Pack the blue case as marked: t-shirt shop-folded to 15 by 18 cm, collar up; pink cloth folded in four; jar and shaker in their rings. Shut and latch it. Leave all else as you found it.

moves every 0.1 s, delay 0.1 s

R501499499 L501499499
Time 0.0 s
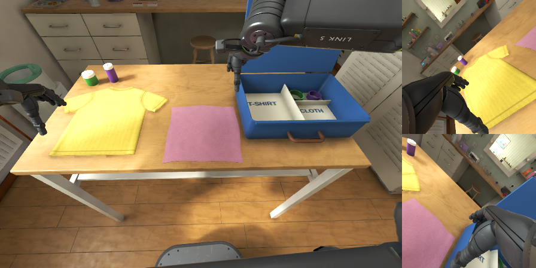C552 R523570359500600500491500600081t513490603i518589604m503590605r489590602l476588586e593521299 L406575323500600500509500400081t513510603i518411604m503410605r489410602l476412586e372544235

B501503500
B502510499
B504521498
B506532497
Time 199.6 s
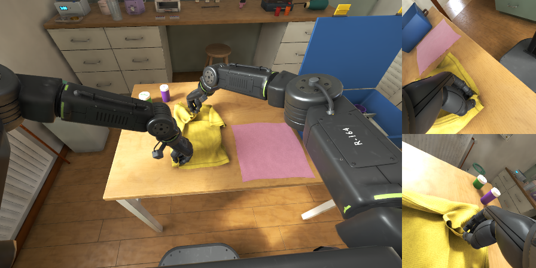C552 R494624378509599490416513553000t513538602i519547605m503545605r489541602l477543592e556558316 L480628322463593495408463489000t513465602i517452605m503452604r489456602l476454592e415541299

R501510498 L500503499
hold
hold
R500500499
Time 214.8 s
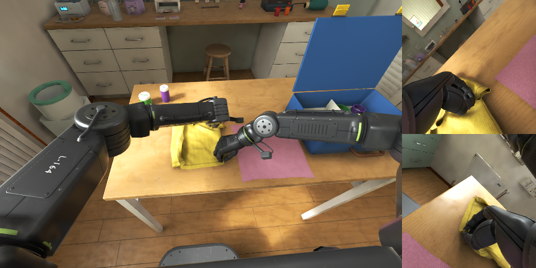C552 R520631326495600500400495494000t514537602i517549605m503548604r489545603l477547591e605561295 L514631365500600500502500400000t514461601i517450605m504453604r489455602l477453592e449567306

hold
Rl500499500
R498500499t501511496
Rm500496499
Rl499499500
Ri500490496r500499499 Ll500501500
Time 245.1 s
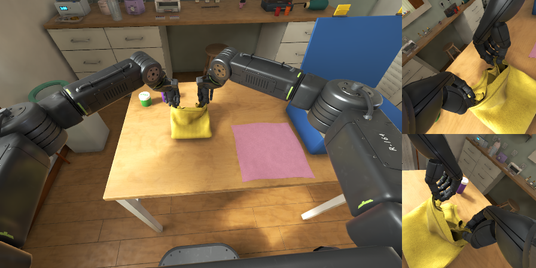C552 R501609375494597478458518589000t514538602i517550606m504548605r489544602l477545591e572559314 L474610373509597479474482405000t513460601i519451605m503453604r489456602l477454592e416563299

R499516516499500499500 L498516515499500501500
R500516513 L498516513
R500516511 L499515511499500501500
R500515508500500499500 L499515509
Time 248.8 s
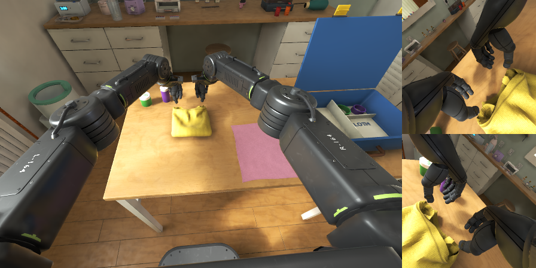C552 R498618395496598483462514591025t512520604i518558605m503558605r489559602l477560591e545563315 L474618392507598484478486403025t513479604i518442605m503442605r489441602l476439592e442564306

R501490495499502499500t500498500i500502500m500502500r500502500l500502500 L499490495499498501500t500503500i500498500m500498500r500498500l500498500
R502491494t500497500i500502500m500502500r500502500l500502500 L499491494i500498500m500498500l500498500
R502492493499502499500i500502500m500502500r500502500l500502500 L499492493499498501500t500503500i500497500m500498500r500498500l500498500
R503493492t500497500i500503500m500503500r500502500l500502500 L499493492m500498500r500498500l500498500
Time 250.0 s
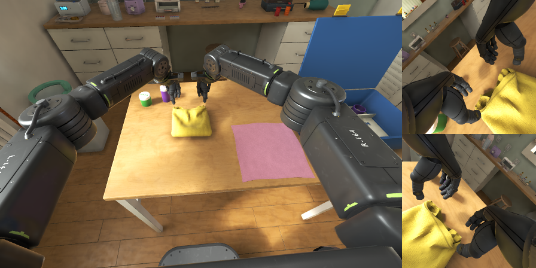C552 R501613388497598481467517593040t513513604i518565605m503566605r489566603l477568591e557559316 L473612386506598482484483403039t512487604i518434605m503435605r489434602l477432592e430562304

hold
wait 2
R500499498499500500500i500501500
R499500498t500499500m500501500r500501500l500501500 Lt500502500i500499500m500499500r500499500l500499500
R499501498499499500500i500501500 L501500498499501499500
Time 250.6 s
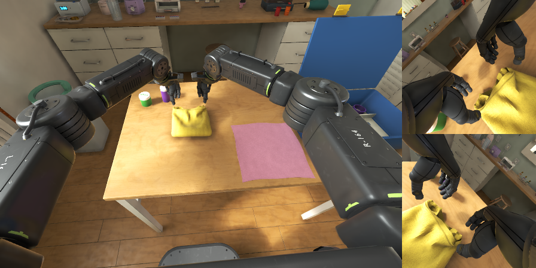C552 R501612388497598481468517593040t513513604i518565605m503566605r489566602l477568591e558559316 L473613385506598482484483403040t512487604i518434605m503435605r489434602l477432592e429562304

R498502498499498501500t500498500i500502500m500502500r500502500l500502500 Lt500502500i500498500m500498500r500498500l500498500
R498503498498497501500l500501500 L502502498498502499500
R498504498498497501500t500498500i500502500m500502500r500502500l500502500 L502503498498503499500t500502500i500498500m500498500r500497500l500498500
R498505498498497501500l500501500 L502504497498503498500m500498500
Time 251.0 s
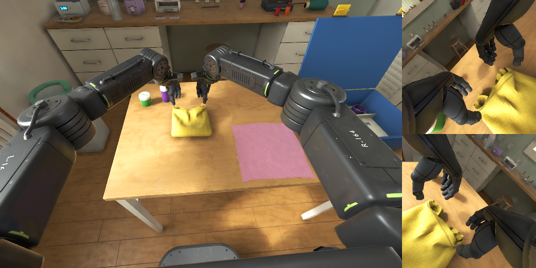C552 R500613387497598479466518592043t513512604i518567605m503567605r489567602l477570592e557559316 L473613385506598480483482403043t512489604i518432605m503433605r489433602l477430592e430562304

R498506498498497502500t500498500i500502500m500502500r500502500l500502500 L502505497498503498500t501502500i500498500m500498500l500498500
R498506498498497502500 L502506497498503498500m500498500r501499500
R498507498498497502500t500498500i500502500m500502500r500502500l500502500 L502507498498503498500t500502500i500498500m500498500r501498500l500498500
R499508498498497501500l500501500 L502508498498503498500t500502500r500498500
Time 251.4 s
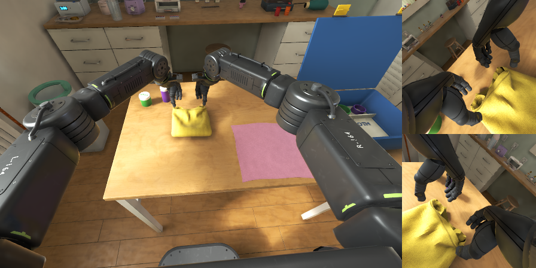C552 R499615387496597476462520590047t513510604i518569605m503569605r489569602l477572592e555561316 L474615384508597478479479404047t513490604i518430605m503431605r489430602l477428592e432564304

R500509498498497501500 L501508498t500502500i500498500m500498500r500498500l500499500
R500509498498498501500 L500509498499502499500
R500510498 L500510498499502499500
R500512498 L500512498
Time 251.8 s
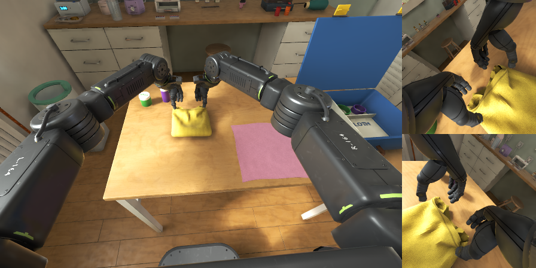C552 R499618387495596474459522588049t513508604i518570605m503571605r489571602l477573591e553563316 L474618384509597475476478405051t513492604i518428605m503428605r490428602l476427592e433565305

R500513498 L500513498
R501515498 L500515499
R500515498 L500516499
R500515498 L500517498
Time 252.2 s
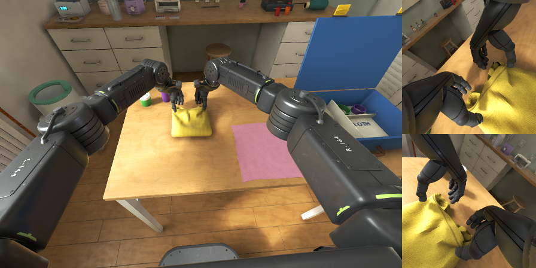C552 R499623387495596473459523588049t513508604i518570605m503571605r489571602l477573591e551565315 L474622384509596474474477406052t513493604i518428605m503428605r490428602l476427592e435567304

R500514498 L500516498
R501511498 L500512498
R500507498 L500508498
L500504498
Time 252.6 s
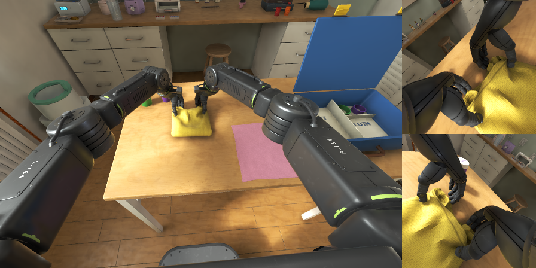C552 R499628387495596473459523588049t513508604i518570605m503571605r489571602l477573591e549568315 L474628384509596474474477406052t513493604i518428605m503428605r490428602l476427592e438570304

hold
hold
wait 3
R501499497
Lm501500500
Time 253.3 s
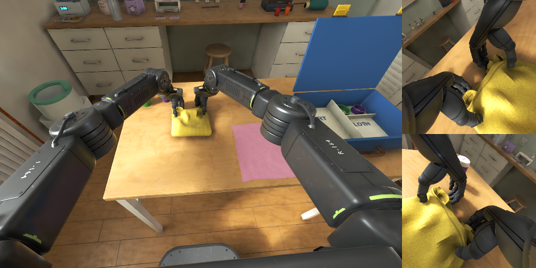C552 R499629387495596473459523588049t513508604i518570605m503571605r489571602l477573591e548568314 L474629385509596475475478406052t513493604i518428605m503429605r490428602l476427592e438570304

hold
R501499497
hold
hold
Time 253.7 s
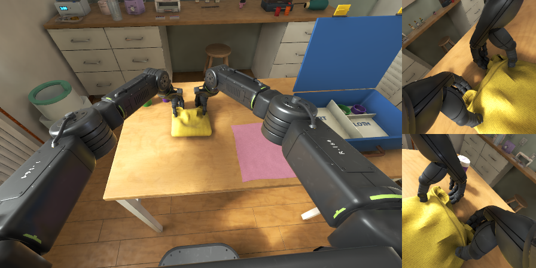C552 R499629387495596473459522588049t513508604i518570605m503571605r489571602l477573591e549568314 L474629385509596475475478406052t513493604i518428605m504429605r490428602l476427592e438570304

hold
R501499497499500499500t500503500i500499500m500499500r500496500l500495500 L500500497499500500500t500495500i499503500m500501500r500505500l500505500
R501500496498500499500t500509500i500496500m500498500r500494500l500494500 L499500496498500501500t501486499i499507500m500503500r500506500l500506500
R501500496497500499500t501517498i500491499m500495499 L499500495497500501500t501476496i499512499m500506499
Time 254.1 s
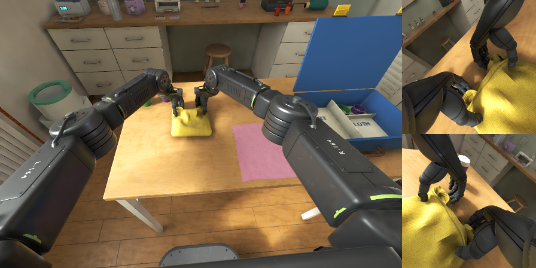C552 R499629387496596473459523588048t513510604i518570605m503570605r489569602l477570592e549568315 L474629385509596474475477406049t513491604i518430605m504429605r490431602l477430592e438570304

R501500496497500499500t502525494i500486498m500492499r500496500l500497500 L499500495496500501500t502473494i500515498m500509499r500505500l500504500
R501499496497500498500t502524493i500486498m500490499r500495500l500495500 L500499495496500501500i500513498m500510499r500507500l500506500
R502499496497500498500t501512497r500494500l500493500 L500499496496500501500t501493498i500507499r500507500l500507500
R501499495497500498500t500500501i500497500m500495500r500493500l500492500 L499499495496500501500t499504501i500501500m500503500r500503500l500503500
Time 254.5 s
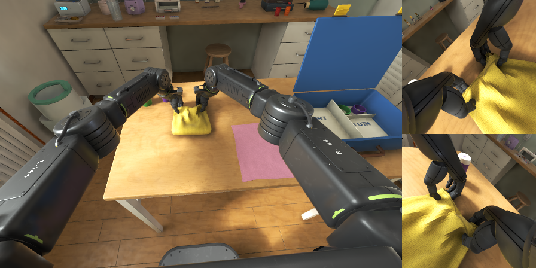C552 R500629386497595469459527587010t514535599i518555604m503561604r489562603l477564592e546568314 L474629383508595470475473407009t515464599i517445604m504439604r490438602l476437592e440570304

R502499495496500498500t499496502m500497500r500494500l500494500 L499499495497500501500t498513504i500495501m500499501r500499500l500499500
R502499495t499493503i500501501m500499501r500497500l500498500 L499499495497500501500t498517505i500492502m499497502r500497500l500497500
R501498495497500499500t499489503i500504501m500501501r500501500l500502500 L499499495497500501500t499512503i500495501m499500501r500499500l501500500
R501498495497500498500t499487503i500505501m500502501r500504500l500504500 L499499495496500501500r500501500
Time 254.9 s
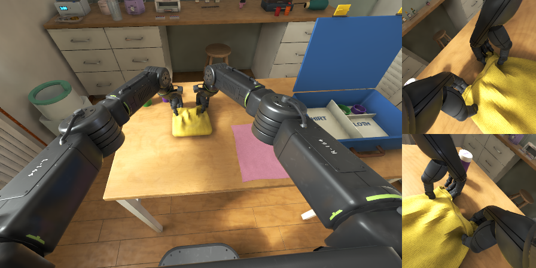C552 R500630385499594465460531586013t514531602i518554604m503558605r489556603l477558592e543567314 L474629383507594466475469408025t513478604i517440605m503439605r490438602l476437592e443569305

R502498495497500498500t499492502i500503501m500500501r500502500l500502500 L500499495496500501500t500500501i500502500m500503500r500503500l500503500
R501498495497500498500m500499500 L499499494497500501500t500494499m500501500r500506500l500505500
R502498495t500501500i500498500m500497500r500498500l500498500 L499499494498500501500t501484496i500506499m500503499
R501499494t500507499i500497499m500498499r500494500l500494500 L499498494t502476492i500511497m501506498r500504500l500504500
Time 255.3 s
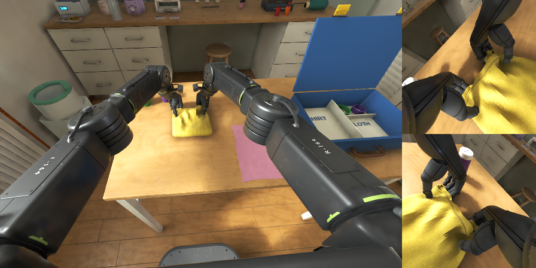C552 R500629385500592462460535585025t513521604i518558605m503558605r489558603l477560592e537566313 L473629382506592462475465410023t513477604i517442605m503441605r490443602l477441592e448568305

R502499494t501516496i500492498m500496499 L499498494t503478492i500512497m501506498
R503499493t502524492i499488497m500494498 L500498494i500509498m500505499r500503500l500503500
Rt503521491i499489497m500494498r500498500l500498500 L500499494t501490496i499508498m500505499r500503500l500503500
Rt502514494i499491497m500494498r500497500l500497500 L499499495t501491496r500503500l500503500
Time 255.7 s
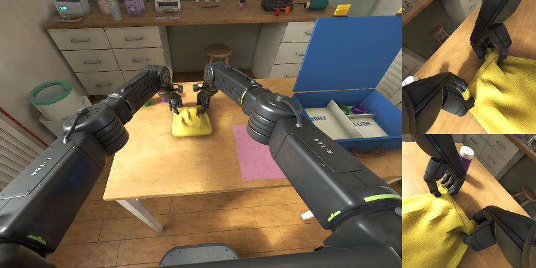C552 R501629384501592462461536585004t513536601i517551604m503554604r489553603l477555592e539567314 L473629381506592462476464410001t514461600i518448604m503446604r490446602l477445592e446568305

Rt501508497i500494498m500496499 Lt500494498i500507498m500504499r500503500l500503500
R501499496t501504499i500495499r500497500l500497500 Lt500499500i500505499m500503500r500503500l500503500
Rt501506498 Lt500498500
Rt501512495i500491497m501495499l499498500 Lt501491496i499509497m500505498
